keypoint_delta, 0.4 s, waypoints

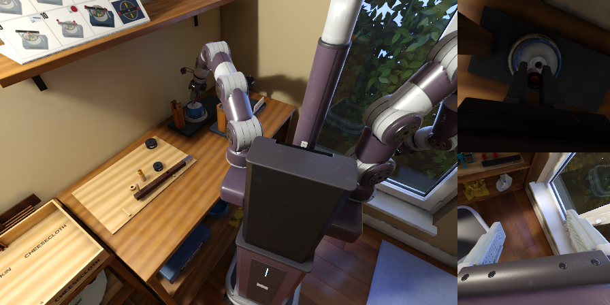R 568 597 628, -15 73 67, 72 -38 58, 94. L -203 682 1107, -33 93 16, 43 -1 90, 21. Base. Camera 848, -1 71 70, 100 2 0

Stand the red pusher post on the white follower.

R499500501 L490510516492500479509500518 B500500500
